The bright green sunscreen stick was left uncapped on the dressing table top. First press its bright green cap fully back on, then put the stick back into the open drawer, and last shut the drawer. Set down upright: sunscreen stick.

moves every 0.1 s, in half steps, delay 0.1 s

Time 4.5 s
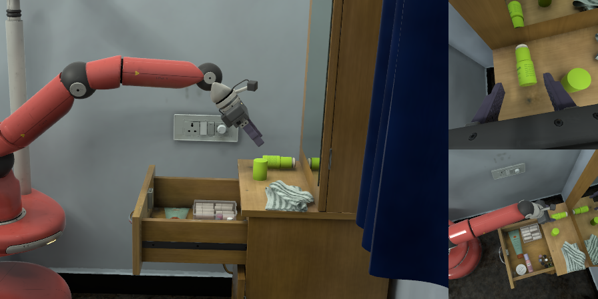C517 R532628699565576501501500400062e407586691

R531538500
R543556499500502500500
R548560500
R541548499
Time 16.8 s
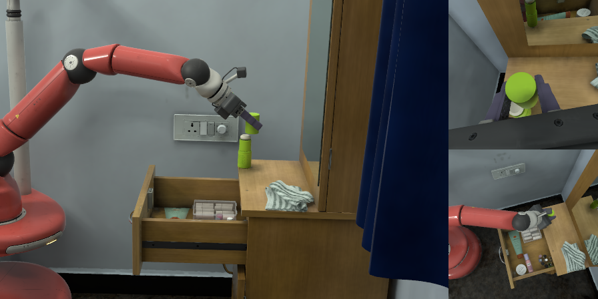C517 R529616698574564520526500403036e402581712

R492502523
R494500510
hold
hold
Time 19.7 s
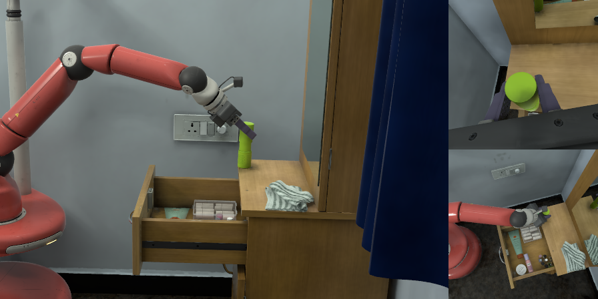C517 R526624702573566519526500403037e399578716

hold
hold
hold
R498506501
R498518501
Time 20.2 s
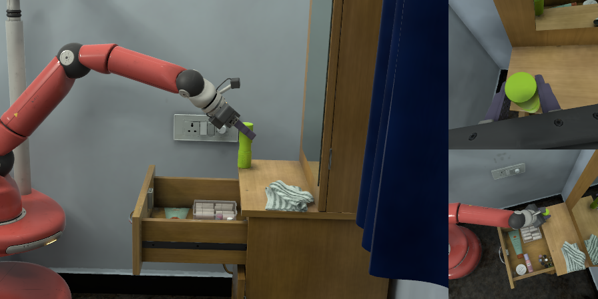C517 R525624702574564520526500403037e398577716

R500524500
R500524500
R498522501
R498518501
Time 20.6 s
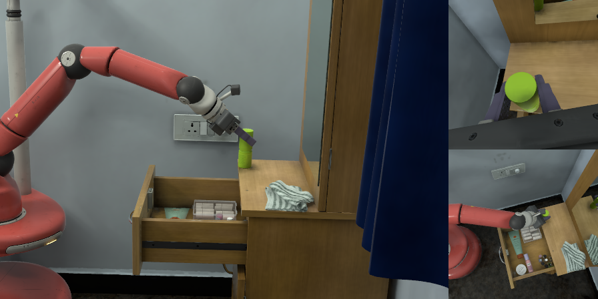C517 R526630702574564520526500403037e399578716

R498514499
R498516501
hold
hold
R498504501
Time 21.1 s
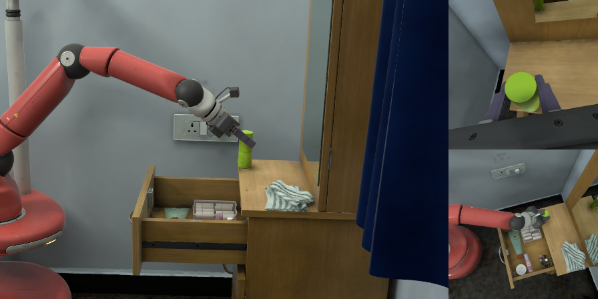C517 R525630702575563520526500403037e399578715

R495488497
R483466484501504502500
R468446465500508500500
R446458444499512498500
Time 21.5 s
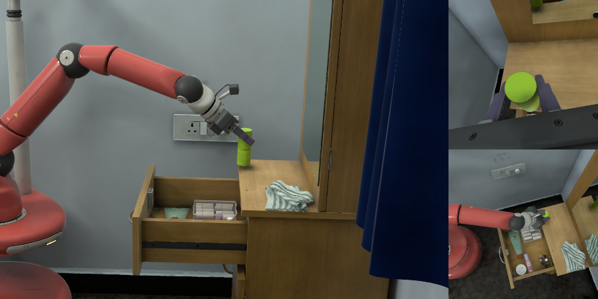C517 R524627700574564518524500403037e398577715

R432488425500516500500
R432514415500518500500
R439532413500518500500
R455556419500518500500
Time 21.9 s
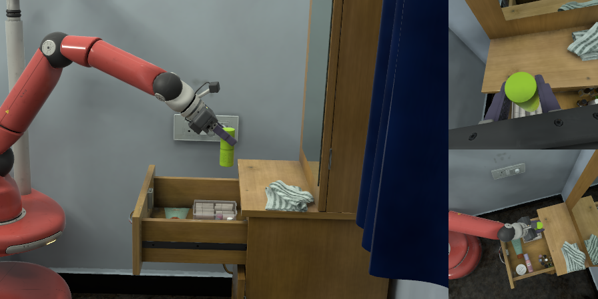C517 R511626684576564510513500401037e388570712

R473574429500516500500
R484586442500514500500
R490590455500510500500
R495592472500506500500e537524482
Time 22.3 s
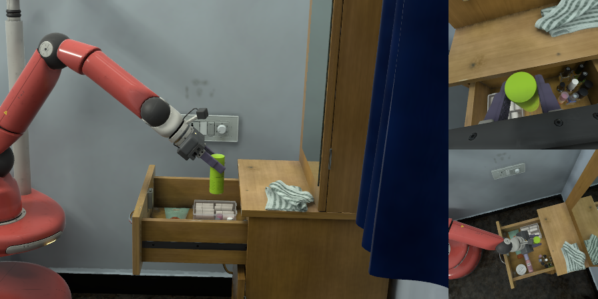C517 R506642670577564502502500400037e388570707

R496588486
R497576497
R497558497
R498540501500500500500
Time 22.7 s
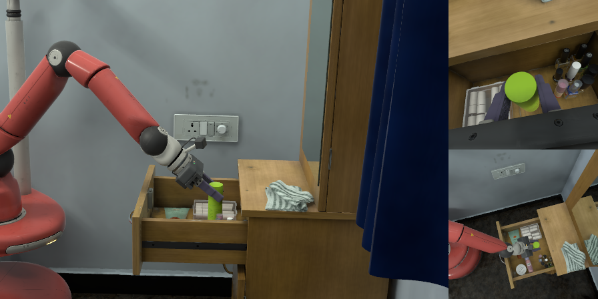C517 R505659667577564500500500400037e395574703

R498526501
R498514501
R498510501
R498506501
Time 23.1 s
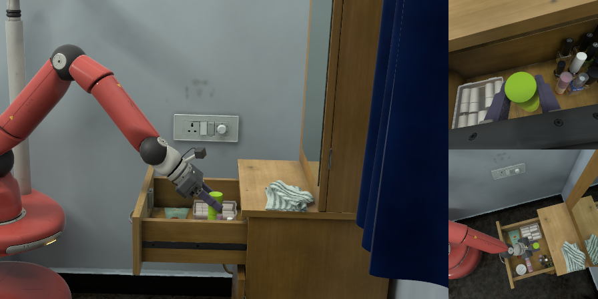C517 R505665667577564500500500400037e398577702

hold
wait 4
R498502501
R498504501
hold
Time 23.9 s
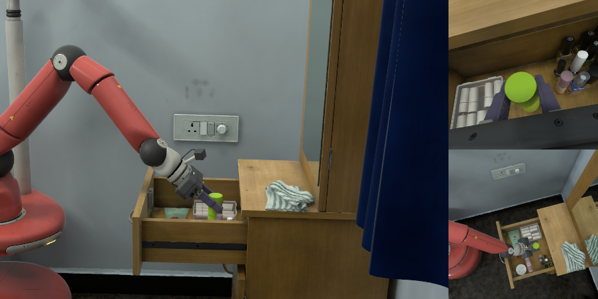C517 R505666667577564500500500400037e398577702

hold
R498498501500500500500
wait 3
R498498501500500500519
hold
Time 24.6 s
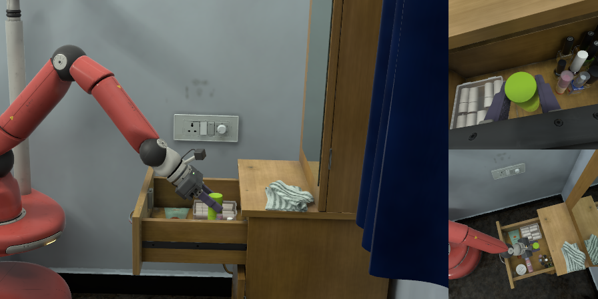C517 R505666667577564500500500400037e398577702

hold
hold
hold
R492494500
R481488499
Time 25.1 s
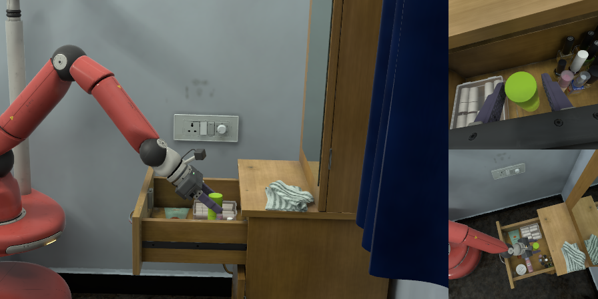C517 R505666667577564500500500400056e398577702

R463472500
R444456499
R430446486501500502500
R423446469
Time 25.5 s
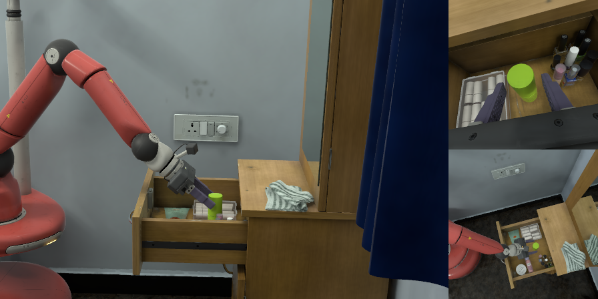C517 R500662667577564500500500400056e391572702

R419448453501500504500
R418452448500500506500
R417456446
R417464444499500504500
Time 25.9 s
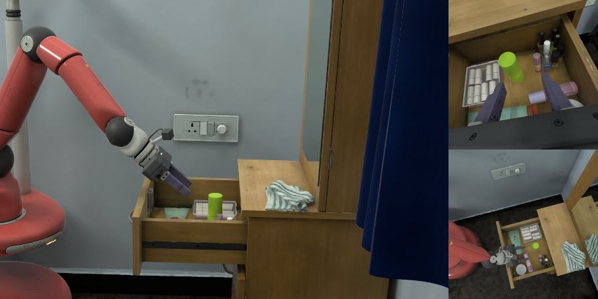C517 R484651660576565500500500400056e377564700

R416474442501500504500
R414486440502500506500
R411492439
R412498441499500504500
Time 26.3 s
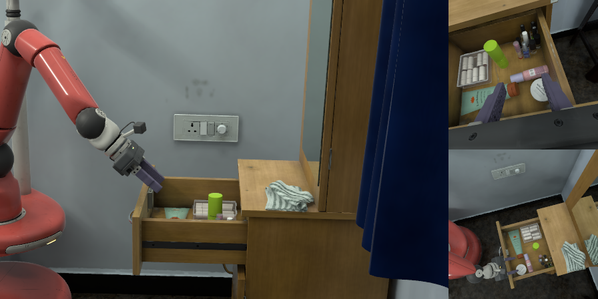C517 R466645648574568500500500400056e366560698

R419518445499500504500
R430542455
R457562470501500502500e534512481
R482574488
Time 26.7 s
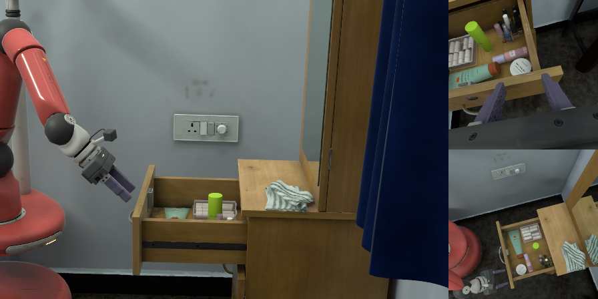C517 R447648635571570500500500400056e363560695

R504562499
R512536499
R511514501
hold
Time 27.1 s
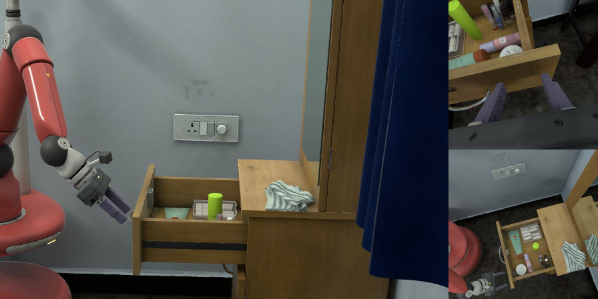C517 R447661634571570500500500400056e371563691

hold
R506498500
R516498500
R525500500
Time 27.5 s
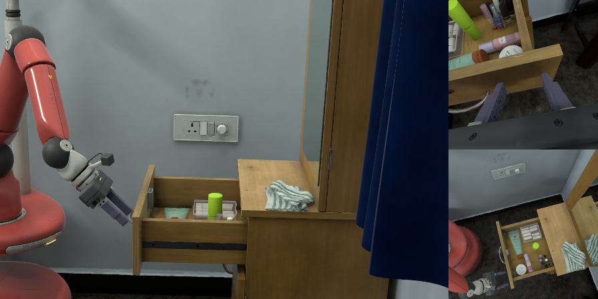C517 R447661634571570500500500400056e372564691

R531500500
R552500503
R581500501
R598500501
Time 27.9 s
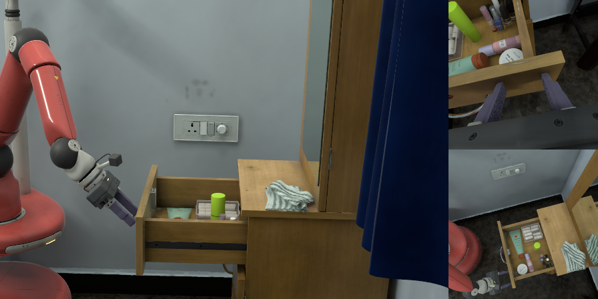C517 R454662633571571500500500400057e376565691

R599498500
R602498502
R604498501
R604498501
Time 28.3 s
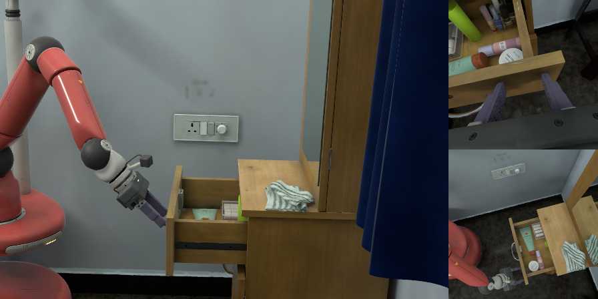C517 R470662633570571500500500400056e387571690

R604498501
R604498501e563550504
R602498502
R598498503
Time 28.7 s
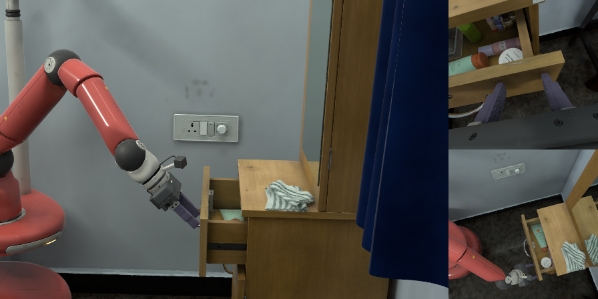C517 R493662633570571501500500400057e399580690

R591496500
R571496502
R548496502
R525496502
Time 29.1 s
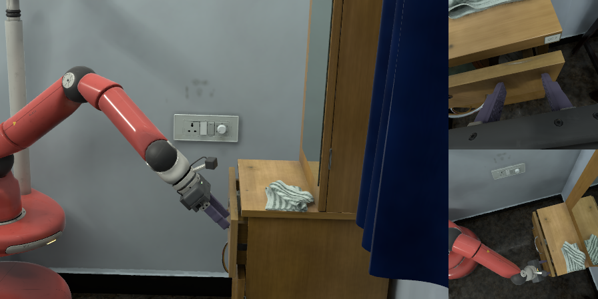C517 R509662633570571500500500400056e409590689

hold
hold
hold
hold
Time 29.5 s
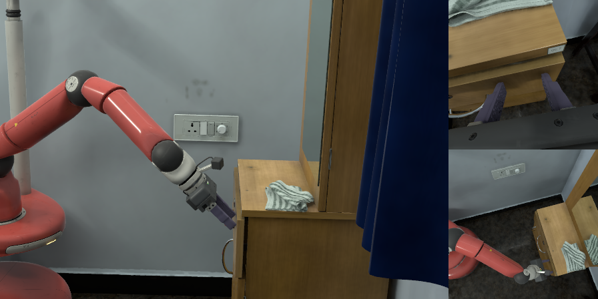C517 R513662633570571500500500400056e410591689

hold
R509496502
R513496501
R515496500
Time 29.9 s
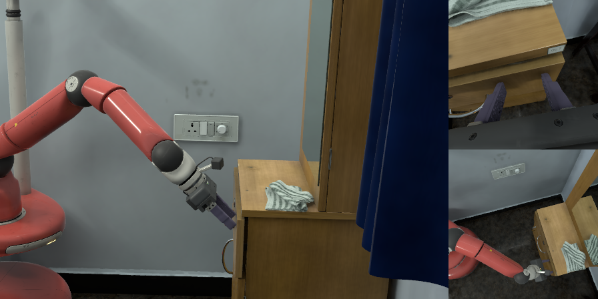C517 R513662633570571500500500400056e410592689

R515496500
R515496500
R515496500
R515496500
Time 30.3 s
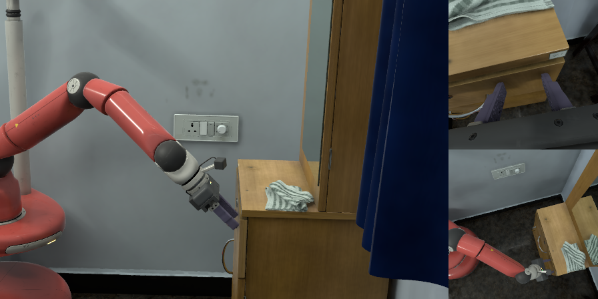C517 R515662633570571500500500400056e411593689

R498498501500500500500
R498498501499500498500
hold
hold
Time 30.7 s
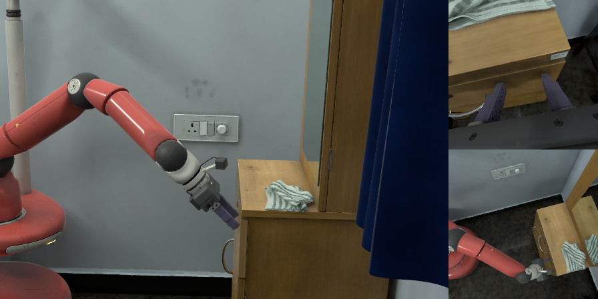C517 R515662634570571501501500400056e411593689

R500496500
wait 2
R494494500
R485494500499502498500
R467490501
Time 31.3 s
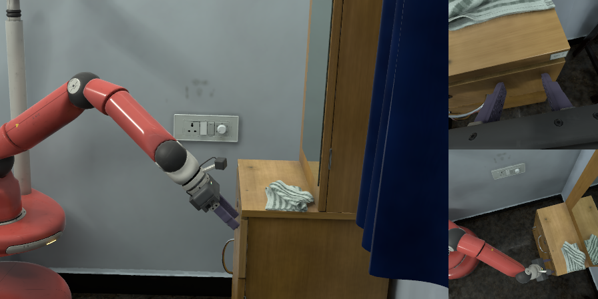C517 R515662633570571500500500400056e411592689

R449484501
R434470501
R428458501
R432450500
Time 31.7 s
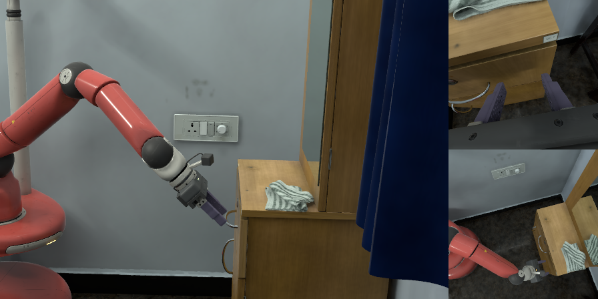C517 R507660634571570499499500400056e405585690

R440452500
R454464500
R469476500
R484488500
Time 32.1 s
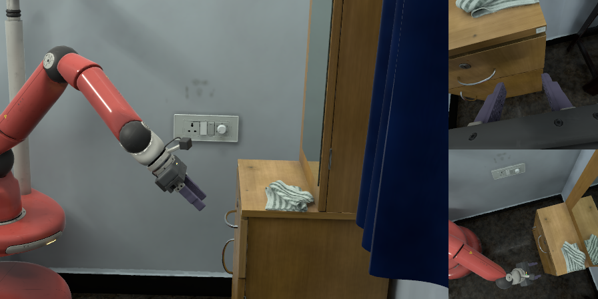C517 R494650634571570499499500400056e395576693

hold
hold
hold
hold
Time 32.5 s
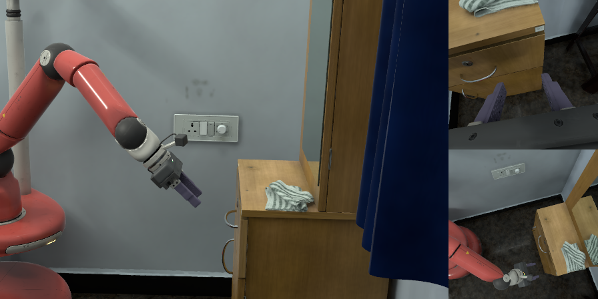C517 R491648634571571499499500400056e393575693

hold
hold
hold
hold
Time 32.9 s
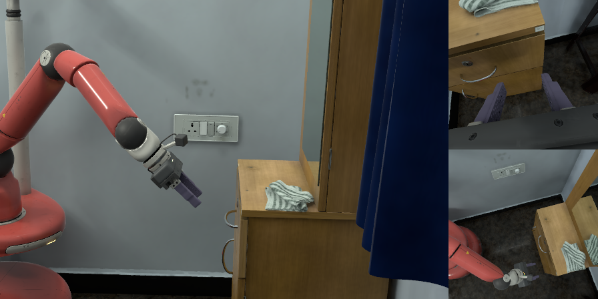C517 R491648634571571500499500400056e393575693

hold
